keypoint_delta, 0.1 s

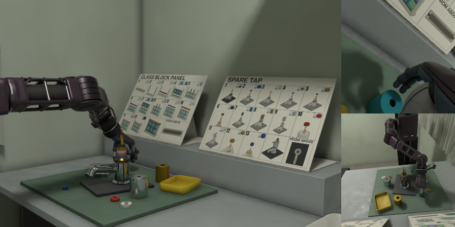R -167 336 1424, 0 100 0, 86 0 52, 48, tips 13 9 105, 20 70 105, 5 70 105, -8 34 56, -18 33 50. Camera 1202, 0 11 99, 100 -1 0

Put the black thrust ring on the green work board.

R499477499496499498504499503t500500500i500501500m500501500r500500500l500500500
